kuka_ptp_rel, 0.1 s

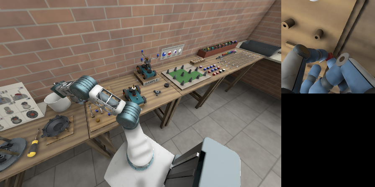R joints 32 -50 49 71 31 50 -43, 720 -46 892, 20 -28 -94, 82 58 0, 5, tips 0 -14 156, -23 0 98, 0 10 157, -35 0 158. Torso joints 587. Base. Head -54 46. Camera -13 98 1559, 40 -56 -72, -81 -59 0

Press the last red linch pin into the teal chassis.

PTP_REL {A1 0.40, A2 -0.15, A3 -0.72, A4 0.35, A5 -0.58, A6 0.50, A7 -0.14}
GRIP(0.0)
